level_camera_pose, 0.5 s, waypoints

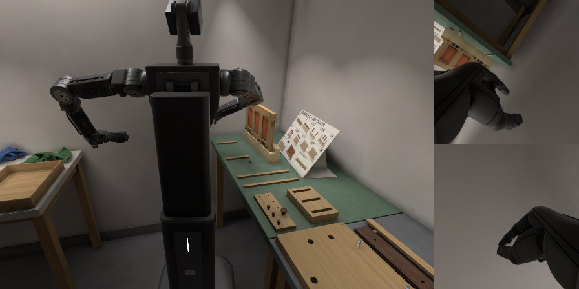R 0 369 1582, 51 4 86, -81 -33 49, 0, tips 12 35 104, 15 45 105, 6 37 57, -8 35 51, -18 34 46. L -563 483 1277, 3 1 100, -91 -42 3, 22, tips 12 -16 105, 12 -63 105, 6 -36 62, -8 -33 56, -18 -33 50. Base. Camera 640, 0 39 92, 100 0 0
R500592645551504586419467549000t500500500i500500500m500500500r500500500l500500500 L359621569503501600409458503022t500500500i500500500m500500500r500500500l500500500 B500500500

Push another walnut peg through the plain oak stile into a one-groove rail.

R512606620537520591412478541016t500484500i498514500m500500505r500499504l500500502
